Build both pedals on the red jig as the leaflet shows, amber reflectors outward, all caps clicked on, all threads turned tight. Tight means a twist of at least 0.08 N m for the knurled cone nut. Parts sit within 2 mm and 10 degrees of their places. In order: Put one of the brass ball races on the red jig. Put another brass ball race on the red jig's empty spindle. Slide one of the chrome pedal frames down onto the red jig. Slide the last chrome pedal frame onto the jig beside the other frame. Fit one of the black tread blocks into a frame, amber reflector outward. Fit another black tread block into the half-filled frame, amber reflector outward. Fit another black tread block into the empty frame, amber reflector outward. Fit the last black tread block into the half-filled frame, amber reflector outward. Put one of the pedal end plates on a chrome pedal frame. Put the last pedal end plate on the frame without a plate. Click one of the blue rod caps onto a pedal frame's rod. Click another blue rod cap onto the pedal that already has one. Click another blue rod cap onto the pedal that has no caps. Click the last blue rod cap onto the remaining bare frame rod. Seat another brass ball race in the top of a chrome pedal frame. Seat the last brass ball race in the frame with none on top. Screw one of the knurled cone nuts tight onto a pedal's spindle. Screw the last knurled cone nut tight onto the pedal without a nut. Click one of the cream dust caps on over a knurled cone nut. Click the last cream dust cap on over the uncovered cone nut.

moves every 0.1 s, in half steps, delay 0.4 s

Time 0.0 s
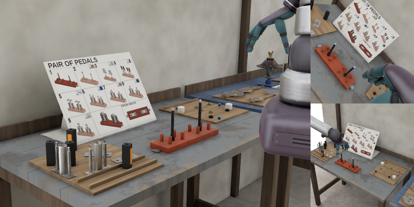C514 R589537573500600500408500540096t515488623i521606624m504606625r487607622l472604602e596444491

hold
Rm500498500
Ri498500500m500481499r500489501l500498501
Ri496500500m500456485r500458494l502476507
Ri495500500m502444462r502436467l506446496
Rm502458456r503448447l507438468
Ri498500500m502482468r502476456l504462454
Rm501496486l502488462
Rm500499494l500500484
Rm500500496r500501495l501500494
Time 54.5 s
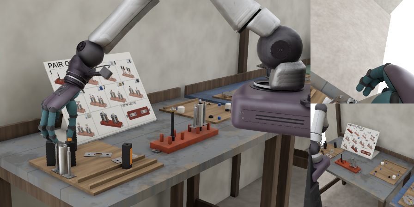C514 R438588507500600500432500427035t515522625i524572625m506572625r490540566l479539560e517474535

hold
R502504501
hold
hold
hold
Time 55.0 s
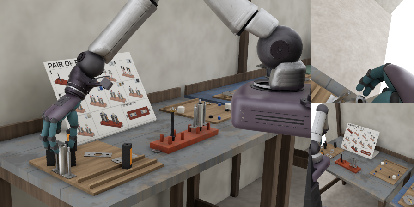C514 R439596506501600500432500427035t515522625i524572625m506572625r490540566l479539560e514478536

Rt500505500i500495500m500495500
R504500501
Rt500505500i500495500m500495500
Rt500505500i500495500m500495500
Rt500505500i500495500m500495500
Rt500505500i500495500m500495500
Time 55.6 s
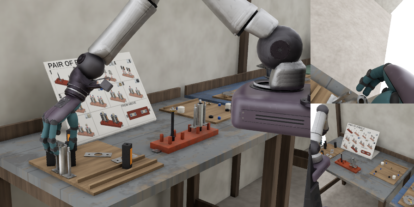C514 R439596506500600500432500427035t515522625i524572625m506572625r490540566l479539560e513479537

Rt500500499i500495500m500498500
Rt500503499i500499500
R501500502t500508498i499498499m500497498r500500499l500500499
Rt501510498r500500497l500500497
hold
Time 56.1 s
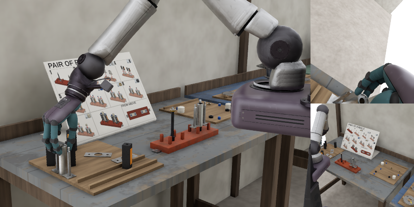C514 R439597506500600500432500427020t515529625i524564625m506564626r490540566l479539560e513479537

R502498501t500508498i500497499m500496499r500500497
Rt500507498r500500497l501500498
Rl501501498
R502490501r500500497l501501498
R504480501i499497499l500500498
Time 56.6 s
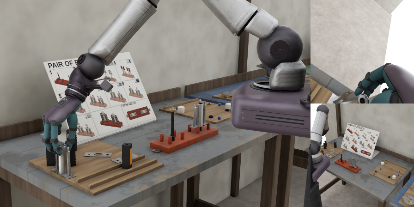C514 R439597506500600500432500427018t515531624i524563625m506564625r490540563l479540557e513479537

R504462501
R504444501500502500500r500501498l500501498
R505416504500508500500
R508392507500514500500t500508498m500495498
R517374513500526500500t500509498i499496499m500494498r499501499l500501499
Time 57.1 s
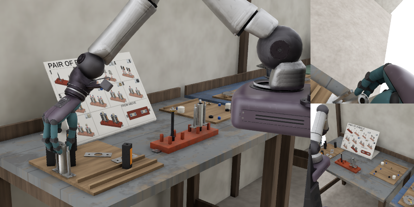C514 R439596506500600500432500427017t515531624i524562625m506564626r490540560l479540554e514478537

R526368518500538500500t500510498
R537368530500548500500r500501499l500500499e601414442
R549374540500554500500r500501499l500500499e610420439
R564388552500558500500
R579404565500558500500
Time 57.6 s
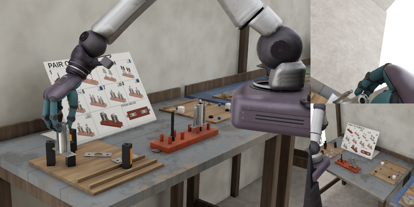C514 R440579507500600500427500432017t515531624i524562625m506564626r490541558l479541552e523467532

R590426575500558500500
R600448584500560500500
R605472588501560498500
R609490591501560498500
R608506593501558498500
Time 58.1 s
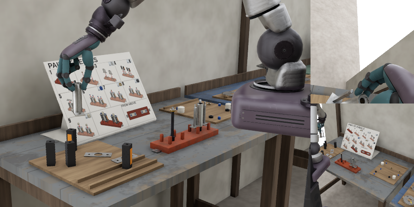C514 R450554516500600500407500464017t515531625i524562625m506564626r490542556l478542551e546450521

R608518593502558501500
R609524591502558499500
R607528590502558499500
R602528586501556498500
R598530583501554498500
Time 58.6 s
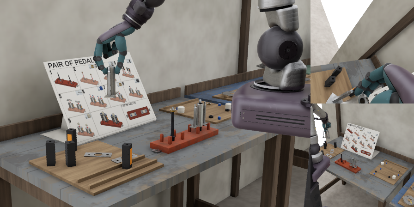C514 R471547534500600499400500507017t515531625i524562625m506564626r490542556l478542551e568443517

R598532583502548499500
R600532586502544499500
R594532582502534499500
R583532573500524500500
R564530552
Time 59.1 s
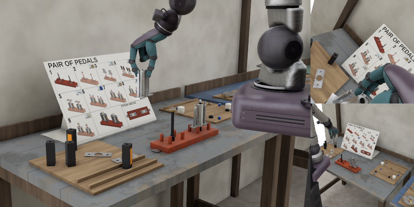C514 R491552550500600499410500544017t515531625i524562625m506564626r490542556l478542551e580442518

R544526536501506498500
R525522522
R512516514502502499500
R506512508
hold
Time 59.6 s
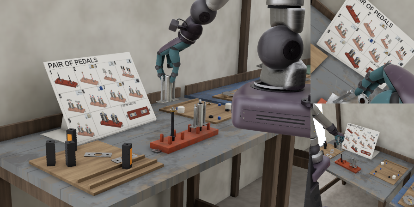C514 R511560567500600499425500566017t515531625i524562625m506564626r490542556l478542551e583442519

hold
hold
hold
hold
R500500500
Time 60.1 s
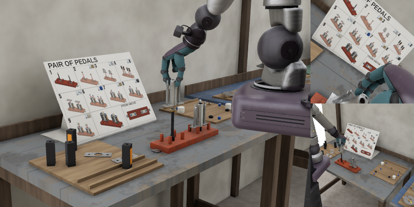C514 R515563570501600501426500567017t515531625i524562625m506564626r490542556l478542551e578442518

R498500499
hold
hold
Rm500493497r500501499
hold
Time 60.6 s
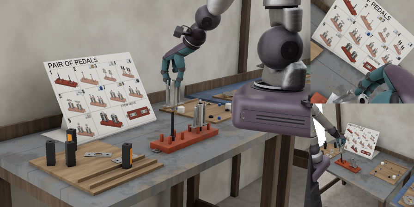C514 R515564570501600501426500567017t515531625i524562625m506564626r490542556l478542551e578442518

hold
R502500499500496500500
R503502497500492500500
R504504495
R503504497
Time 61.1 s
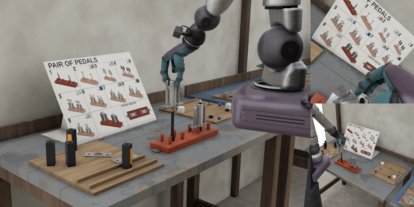C514 R514564570501600501426500567017t515531625i524562625m507563625r490543556l478542551e577442518

R502506499
R502506501500498500500
R502508501
R500508500
R502510501
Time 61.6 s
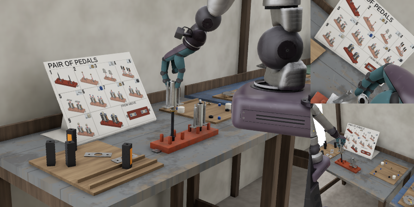C514 R514564570501600501424500565017t515531625i524562625m507563625r490543556l478542551e577442519

R502510501
R502508501
R502508501
R502508501
R500508500e489502507
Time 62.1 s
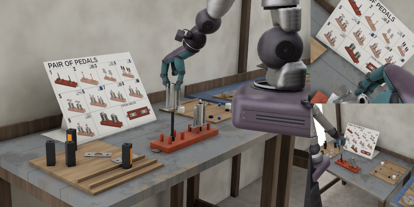C514 R514566570501600501423500564017t515531625i524562625m507563625r490543556l478542551e575443519

R500506500e491502508
R502506501
hold
hold
hold
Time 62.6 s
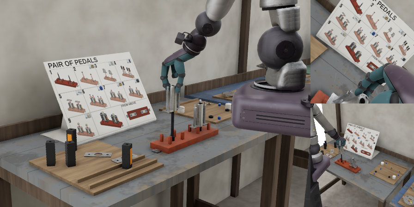C514 R514568570501600501423500564017t515531625i524562625m507563625r490543556l478542551e571443519

Rt500505499i500499500m500497499
R504502501t499500500i500501500m500500501
R504498501t500498500i500502500m500502500
R502492501t500496500i500504500m500504500
R502484501t500493499i500507500m500507499r500499502l500499501
R502478501r500496503l500500503
R502474499t500497500m500503500r500499505l500499504
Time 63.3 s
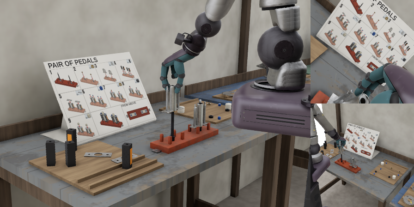C514 R514568570500600501423500564017t515530625i524562625m507563625r490543556l478542551e571443520

R502472499r500499504l501497504
R500472500m500499500r500501505l501498505
R500474500r500499505
hold
Rr500500502l500500502
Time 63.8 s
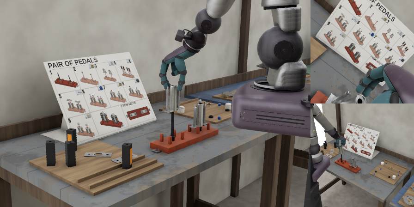C514 R515565570501600501423500564032t515523624i524569625m507571625r490540559l478541554e576442520

Rr500500501
hold
hold
Rt500513499i500489500m500489500
R502498501501500502500
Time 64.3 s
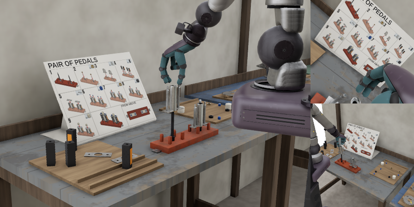C514 R514561570501600501423500564032t515523625i524570625m507570625r490540565l478539559e582442519

R502500501503500503500t500506500i500494500m500495500
R502502501t501515496i499494498m499494498r500500499l501500499
R502504501t500502500i500498500m500497500r500500501l501500500
Rt501514495i499492498m499492497r500500499l501500499
Rt499495502i500500501m500500501r500500501l500500501
Rt501511496i499494498m500494498r500500499l500500499
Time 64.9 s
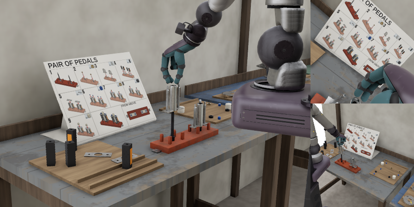C514 R514561570500600501423499564011t515534624i524560625m507560625r490540566l478539560e583442519

Rt499493503i501503501m500503502r500500501l500500501
Rm500502501
hold
Rt500496501
Rl500500499
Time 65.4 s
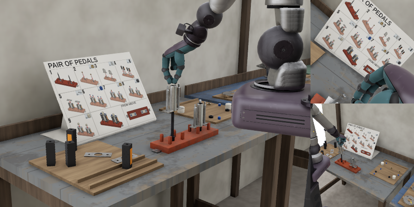C514 R514561570499600502423498564000t515542623i523556625m506556624r490540566l479539560e582442519

hold
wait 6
Re506498508
R502500499
R502502499501500502500e494500492
Re476500474
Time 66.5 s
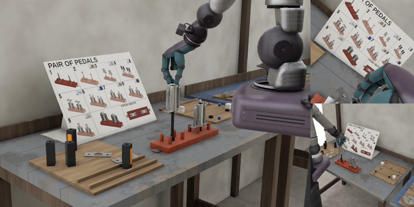C514 R514561570499600502423498564007t515536625i524558625m506557625r490540566l479539559e582442519

R502500501501500504500e457502454
R502500501503500505500e448506437
Re444508427
R499494502505500506500e451510433
R501498502e461508457
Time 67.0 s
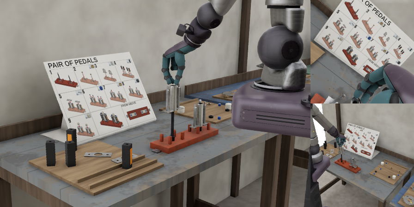C514 R515562570499600502423498564007t515536625i524558625m506557625r490540566l479539559e582442519

R503504503e468508476
R504508501e475506486
R502510499e476506491
R502510499
R503514497
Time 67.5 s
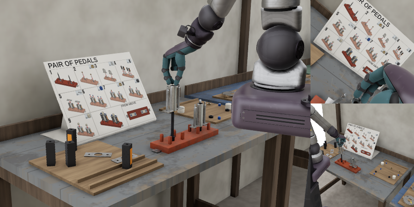C514 R514562569497600504423495564007t515536625i524558625m506557625r490540566l479539559e572443508

R503520497m500501501
R505528497m501502502
R502536499
R502546499500502500500m501503503
R502556499m500504503
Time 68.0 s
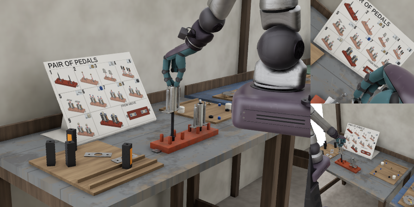C514 R515563570496600504423495564006t515536624i524558625m506557624r490540566l479539559e567444505

R502562499m500506504
R504562499
R504558499m501506504
R505548497m501506504
R505538497t500497500m501506504
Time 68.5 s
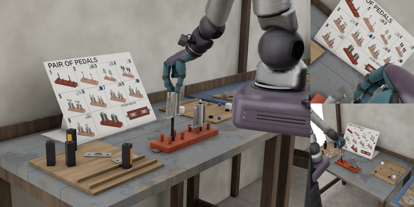C514 R515568569496600504424494564005t515536624i524558625m506555623r490540566l479539559e551450499

Rm501506504
hold
Rt500496501m501507505
Rt500503499i499498499m500501501r500500499
Rt501510497i499494498m500497499r500500497l500501498
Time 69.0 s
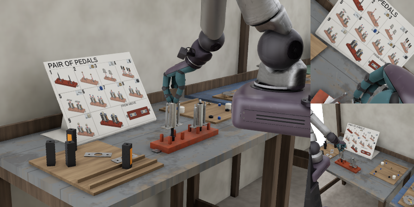C514 R515577570496600505424494565004t515538624i524558625m506557624r490540566l479539559e534460497

Rt502517494i498491497m499493497l501500497
R503514497498498499500t502519492i498490496m499492497r500500497l501501497
R502518499498496499500i498489496r500500497l501501498e468524503
R504524501499494498500t503514494i498489496m500498499r500500497l500500498
R504532501499490498500t503510496i498491497m501500500r500500497l500500498
R501536502t503507498i498492498m500501501r500500497l500500498
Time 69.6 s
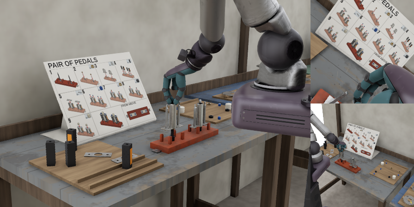C514 R515578569496600505424494565002t515539623i524558625m506555623r490540564l479540558e533461497

R501542502499494498500t503505499i498494498m500502501l500501498
R501540502501496498500t503503499r500501497l500501498
R502538501t502502500i498496499m500504503l500501498
R502534501t502502500
Rt501506499i498494498m501505504r499501499
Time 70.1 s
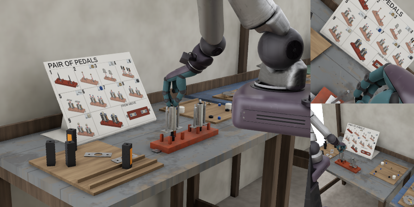C514 R515581569495600504421494561000t513542622i525559625m506551622r490540560l479540554e527465498

R502524501t502507498i498493498m501502501
Rt502505498i498494498m501503501r499501499
Rt501502499i498495498r500502499
Rt501500500i498496499m500504502
R500518500r500501500
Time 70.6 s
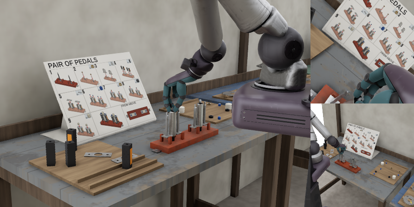C514 R515585569495600504420494560000t514541622i524559625m505551622r490541557l478541552e521470499

R500514500t501495501i499501499m501509503r500499502l500500501
R500508500t501486502i500508500m501516504r500499504l500499503
R500502500t501480502i500512500m501520503r500498508l501498507
R500494500t500479503i500512501m501519504r500498507
R502486501t500486502m500517504r500499505
R502480501t500496501i499502500m500512503l500500502e526476495
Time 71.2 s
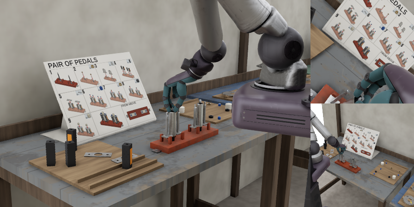C514 R515585569495600504420494560001t515541622i524560625m506554622r490542557l478541552e521470499

R500470500m500501500r500500501e540466493
R496464493498502499500m500497500r500500501e557458484
R485466475498508499500m500496499e572456463
R468476453500520500500e585462438
R451492427500544500500
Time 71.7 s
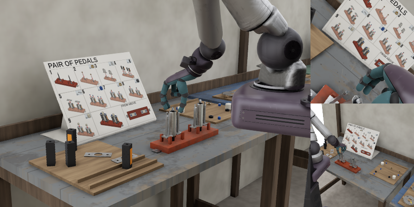C514 R515583569496600504420495560039t515520625i524572625m506577626r490540565l479539559e524467499

R438508406499566498500
R431522394497584497500
R429530387497592497500
R431536388496596499500
R433538388496596499500
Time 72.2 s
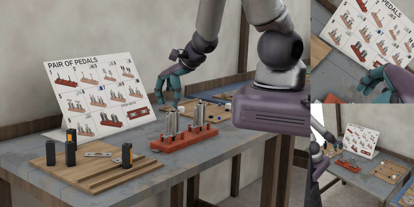C514 R509578561497600504430495572037t515521625i523572625m506573625r490540566l479539559e539459490

R434540391496596499500e452564457
R436540393496590499500
R444534408496572499500
R453528426496550499500
R467518449496530499500
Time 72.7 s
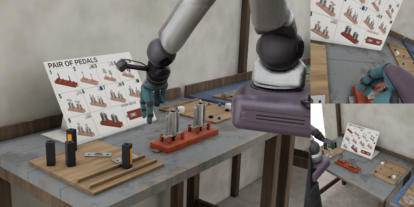C514 R494584538500600503489497599037t515521625i523572625m506573625r490540566l479539559e545466471

R477512466
R485508479498506499500
R493504488
R497502495
hold
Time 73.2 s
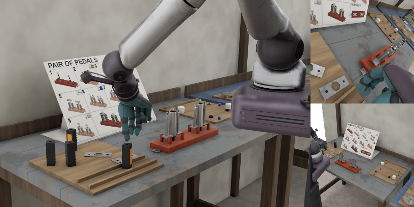C514 R483591520501600501532499595037t515521625i523572625m506573625r490540566l479539559e536478465

hold
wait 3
R503498503
hold
hold
hold
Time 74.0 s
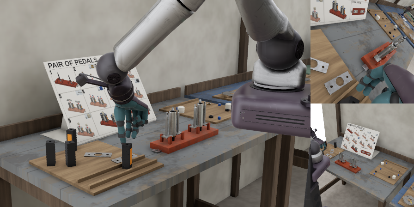C514 R481592518501600500533500594037t515521625i523572625m506573625r490540566l479539559e534480465

R503512503501496502500
R503526505501492502500
R503536503
R501536502499494502500
R501528502
R502520501
hold
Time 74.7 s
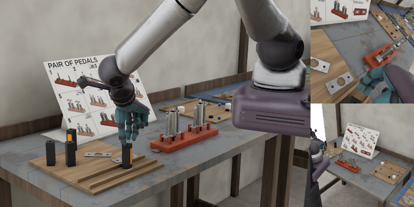C514 R481593518500600500532499595037t515521625i523572625m506573625r490540566l479539559e534481464

hold
R502500501
hold
hold
Re505510489
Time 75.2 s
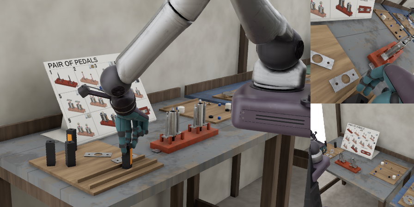C514 R481599519500600500529500596037t515521625i523572625m506573625r490540566l479539559e532485463

Re514528469
Re521544452
R504498501e525556443
Re525564443
Re527570443
Re526576447
Re527582450
